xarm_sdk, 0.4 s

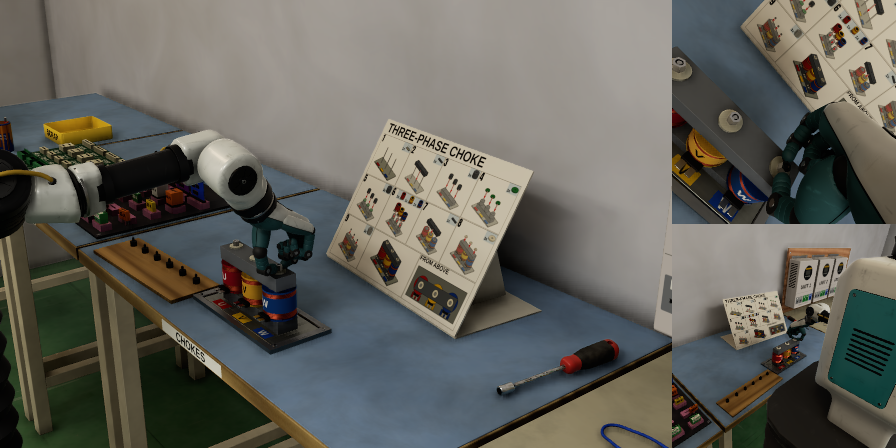R 475 -472 100, -1 -1 -100, 98 20 -1, 4, tips 17 33 106, 19 60 107, 7 44 69, -10 41 60, -22 41 55. Base. Camera -216 -1544 663, 56 75 -35, 80 -60 -1
arm.set_servo_cartesian([474.8, -472.1, 100.1, -179.5, 0.3, 101.5])
arm.set_gripper_position(35)
arm.move_thumb(17.4, 33.0, 106.1)
arm.move_index(18.8, 60.0, 107.2)
arm.move_middle(6.7, 43.9, 69.0)
arm.move_ring(-9.6, 41.5, 60.4)
arm.move_little(-21.5, 40.7, 54.7)
base.move(0.0, 0.0, 0.0)

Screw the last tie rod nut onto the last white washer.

arm.set_servo_cartesian([478.1, -471.0, 100.0, -179.7, -0.4, 124.7])
arm.set_gripper_position(39)
arm.move_thumb(17.5, 33.1, 106.0)
arm.move_index(17.8, 61.0, 108.1)
arm.move_middle(6.7, 44.0, 70.2)
arm.move_ring(-9.6, 40.4, 61.7)
arm.move_little(-21.6, 39.7, 55.3)
base.move(0.0, -0.1, 0.0)
